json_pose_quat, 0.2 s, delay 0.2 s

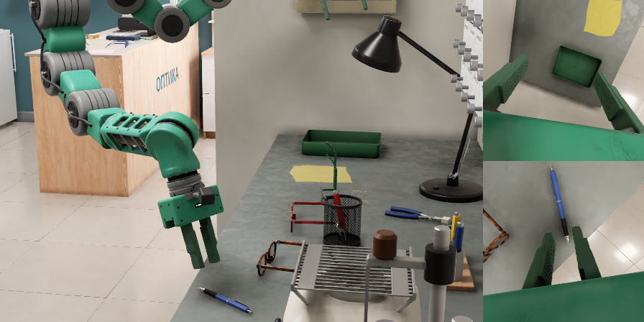R 450 -688 57, 30 -20 -93, -57 -82 -1, 28. L 639 376 442, 27 -27 -92, -96 -4 -27, 104. Camera 742 -1937 608, -17 95 -27, 98 18 -1
{"right": {"position": [0.450, -0.688, 0.057], "rotation": [0.051, 0.937, -0.297, 0.176], "gripper": 0.028}, "left": {"position": [0.639, 0.376, 0.442], "rotation": [0.001, 0.696, -0.691, 0.195], "gripper": 0.104}}

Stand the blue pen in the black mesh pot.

{"right": {"position": [0.449, -0.690, 0.053], "rotation": [0.055, 0.936, -0.303, 0.173]}}
